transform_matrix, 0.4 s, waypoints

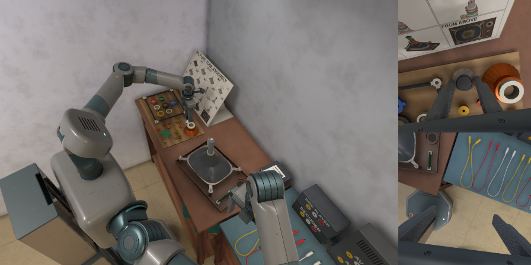R 348 -399 379, 0 0 -100, 0 -100 0, 128. L 687 350 41, 0 0 -100, -25 -97 0, 46. Base. Camera 54 -508 1144, 42 50 -76, 78 -63 2
right matrix: 1.000 -0.001 -0.002 0.348 -0.001 -1.000 0.000 -0.399 -0.002 0.000 -1.000 0.379; gripper: 0.128
left matrix: 0.968 -0.250 0.000 0.687 -0.250 -0.968 0.000 0.350 0.000 0.000 -1.000 0.041; gripper: 0.046
base: 0.000 0.000 0.000

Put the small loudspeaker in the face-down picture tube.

right matrix: 1.000 -0.001 -0.002 0.348 -0.001 -1.000 0.000 -0.400 -0.002 0.000 -1.000 0.379
left gripper: 0.027
